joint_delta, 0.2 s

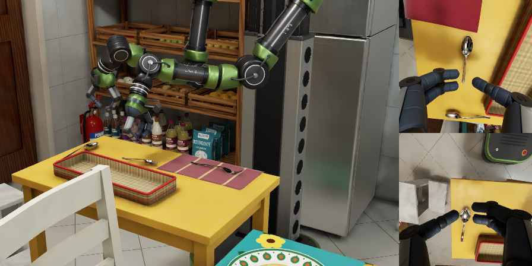R joints 19 1 117 -34 -95 -130, 442 -409 121, 0 0 -100, -18 98 0, 21, tips 0 -19 130, 12 18 131, -12 19 131. L joints -47 29 72 -32 -76 -126, 535 -181 81, 0 0 -100, 100 10 0, 21, tips 0 19 129, 12 -18 131, -12 -18 131. Torso joints 646. Base. Camera 1774 866 666, -79 -52 -33, -55 84 0

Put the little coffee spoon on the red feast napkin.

R500500500500500500501t500500500i500500500m500500500 L498504482492503503501t500500500i500500500m500500500 B500500500
